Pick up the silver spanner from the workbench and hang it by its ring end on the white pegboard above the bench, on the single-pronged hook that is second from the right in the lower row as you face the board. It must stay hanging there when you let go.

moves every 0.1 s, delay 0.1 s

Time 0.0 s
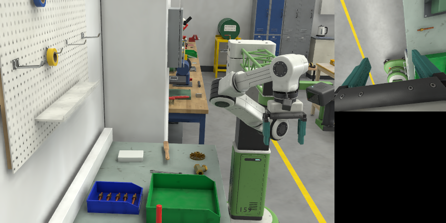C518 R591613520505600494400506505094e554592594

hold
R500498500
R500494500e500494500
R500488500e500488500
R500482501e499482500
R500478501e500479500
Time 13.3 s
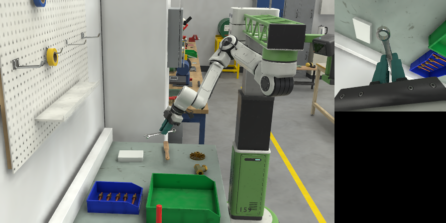C518 R496666694451586515549542423012e583565723

R483453489515475501500e508483497
R483454488515475501500e507486497
R483456487516475501500e505489498
R482457487516475502500e504492498
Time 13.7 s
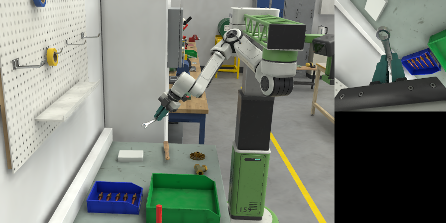C518 R489647689444582514571556456012e585558721

R482457486516475502500e503495499
R481458486517475502500e501498499
R481458485517475502500e499501500
R481459485518476502500e496504500
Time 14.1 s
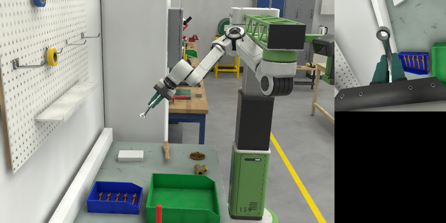C518 R481629682438577512578563499012e586556721

R480459484518476502500e493506500
R479459483518476502500e490509500
R479458482518477503500e487511499
R479459482519477503500e485513498
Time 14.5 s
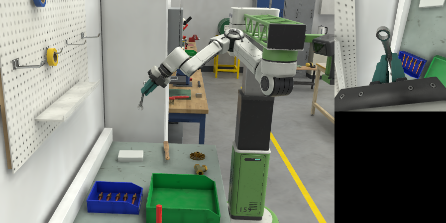C518 R473611675432573509569560541012e582559720

R478459481519477503500e481514496
R476458480520477504500e477513493
R475457479520478504500e476508490
R474456478520478504500e475501485
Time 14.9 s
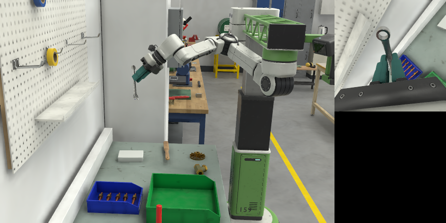C518 R463594667426568505547545576012e573564717

R472455477520479504500e472499481
R469453475521479505500e470497477
R466453474520480505500e468496473
R462453474520480505500e467495468
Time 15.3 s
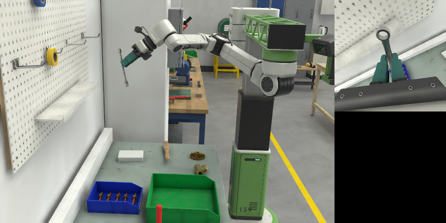C518 R450575657422562501518521596012e560562708

R460457477518483505500e466496464
R460464482514487504500
R466474489509492503500
R475484495
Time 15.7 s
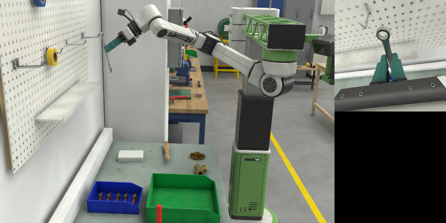C518 R434560649419559498498502600012e548559693

R485492499
hold
R499499501500500501500
hold
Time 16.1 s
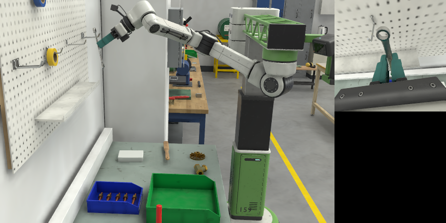C518 R430558649419558498498501600012e546559689

hold
R500500498499500499500
R501500494497501497500
R502500489494502495500
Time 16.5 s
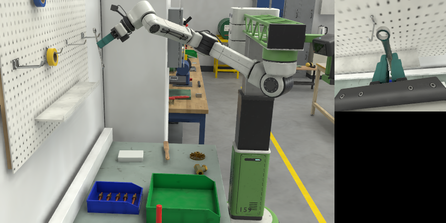C518 R430558648420559497498503600012e545559688

R503500486492502493500
R503499485491503492500
R502499483490503490500
R502499483490504489500
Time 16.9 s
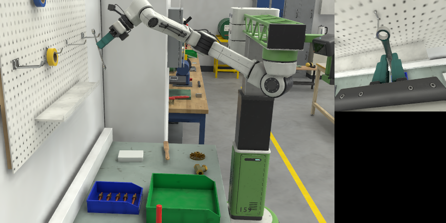C518 R431558641427568492503515599012e542557682

R502500484490504489500
R502500484490505490500
R500501485490505490500
R498502488492504491500
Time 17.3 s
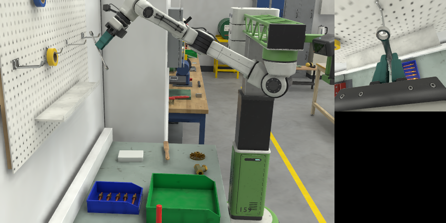C518 R431558635437577485513529595012e538555671

R496504492495502493500
R495505496498501497500
R495505498
R495506500
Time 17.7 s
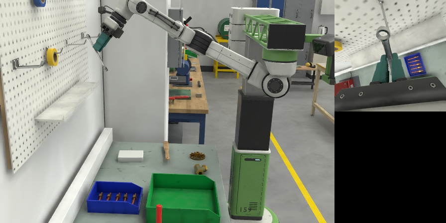C518 R429560632442580483517532593012e536555664

R495506500
R495506501
R496505501
R496506500e500500499
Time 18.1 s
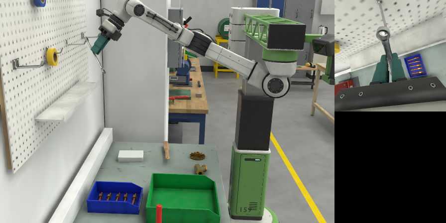C518 R427563632442579483517532593012e535557663

R497507500
R497506501500500501500
R496506501499500503500
R495505501500500504500
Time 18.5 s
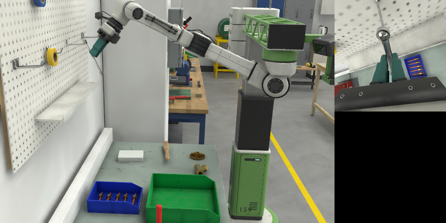C518 R426566632440578483516533593012e535558664

R495504501501500505500
R494503501502500507500
R493503502502499508500
R493503502503498509500
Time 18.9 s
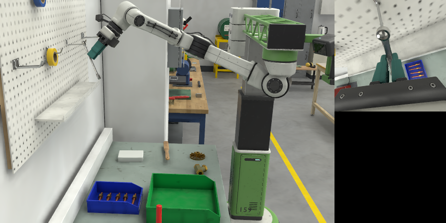C518 R423568633433573485513532594012e535561670

R493504503505497510500
R492504504507497510500
R490503506509497511500
R490503506510497511500
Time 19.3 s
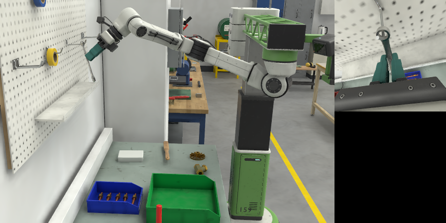C518 R419569635424564488505523597012e536565675

R490503506510497511500e502507510
R489502506510498511500e502506508
R489502507510498512500e502506509
R490503505509499511500e502509508
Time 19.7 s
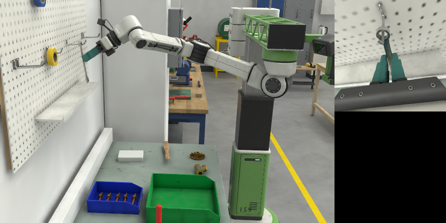C518 R415571637415552494499509600012e537568679

R492503505508499510500
R495503503505499507500
R497502502503500505500
hold
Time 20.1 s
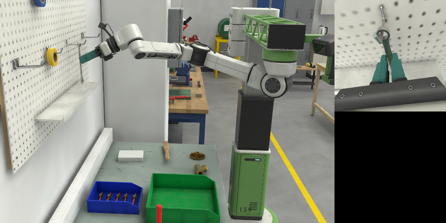C518 R412572639410543498497500600012e537571681

hold
R500499500
hold
hold
hold
R500500500500500500530
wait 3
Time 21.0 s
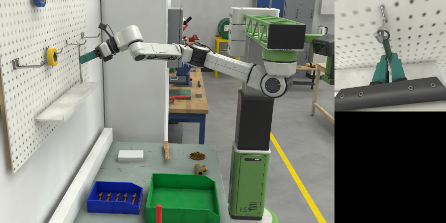C518 R412572639409542498498500600012e536571681

hold
hold
hold
hold
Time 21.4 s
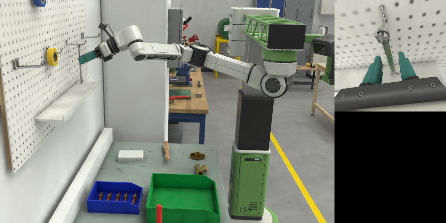C518 R412572639409542498498500600042e537571681

R501499500
R505499500
R511499500
R521499500
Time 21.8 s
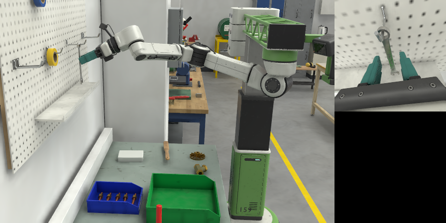C518 R414572638409542498497500600042e537571683

R531498500
R540496499
R545495499
R543494499e521491525
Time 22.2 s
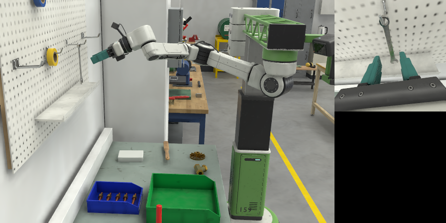C518 R430570638409542498498500600042e544570694

R537495499
R526496499
R516498500
R507499500
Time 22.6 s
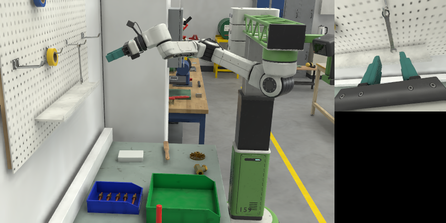C518 R441569638409542498498500600042e550568700

hold
hold
R500499500
hold
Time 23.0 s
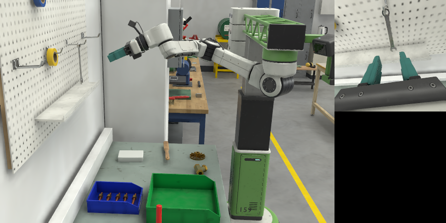C518 R442569638409542498498500600042e550568700

hold
hold
hold
hold
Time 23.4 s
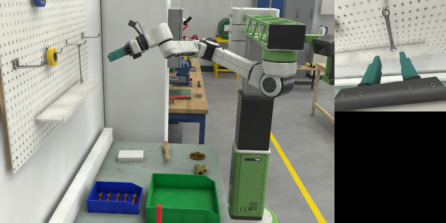C518 R442569638409542498498500600042e550568700

done
